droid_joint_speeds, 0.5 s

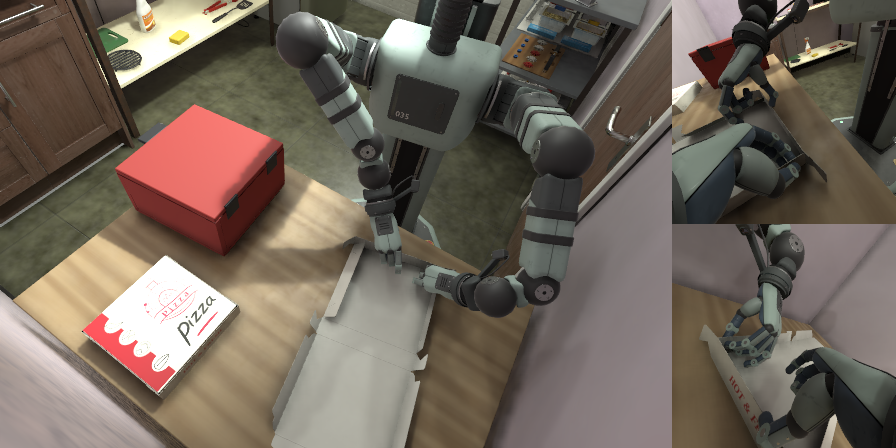R joints 127 6 45 123 19 33 -4, 439 63 42, 5 33 -94, 91 37 17, 38, tips 12 4 96, 12 74 97, 5 36 62, -8 34 56. L joints 117 7 -10 78 -63 -57 -42, 433 167 24, -49 12 -86, 3 99 12, 1, tips 16 -33 101, 19 -45 101, 4 -48 101, -9 -78 101. Torso joints 625. Base. Camera 939 41 800, -57 -14 -81, -35 93 8

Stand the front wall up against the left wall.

[0.00, 0.00, 0.00, 0.00, 0.00, 0.00, 0.00, 0.54, 0.000, 0.000, 0.000, 0.000, 0.000, 0.000, 0.000, 0.000, 0.000, 0.000, 0.000, 0.000, 0.00, 0.00, 0.00, 0.00, 0.00, 0.00, 0.00, 0.30, -0.009, 0.060, 0.002, 0.001, -0.026, 0.004, 0.001, -0.025, 0.003, 0.000, 0.000, 0.000, 0.000, 0.000, 0.000, 0.000]
